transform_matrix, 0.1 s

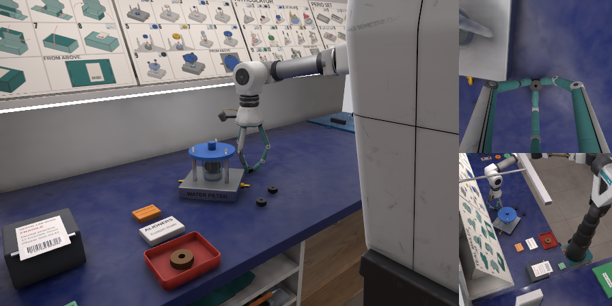R 645 -330 17, 0 0 -100, 38 -93 0, 22, tips 0 -17 198, 15 9 199, -15 8 198. Base. Camera -56 272 408, 75 -56 -35, -60 -80 -2
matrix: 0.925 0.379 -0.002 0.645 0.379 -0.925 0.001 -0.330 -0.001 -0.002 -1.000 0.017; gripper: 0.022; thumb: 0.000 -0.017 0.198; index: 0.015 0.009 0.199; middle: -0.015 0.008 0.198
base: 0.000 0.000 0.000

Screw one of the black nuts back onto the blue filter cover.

matrix: 0.919 0.395 -0.003 0.645 0.395 -0.919 0.002 -0.329 -0.002 -0.003 -1.000 0.027; gripper: 0.006; thumb: 0.000 -0.007 0.195; index: -0.001 -0.001 0.193; middle: -0.001 0.000 0.194
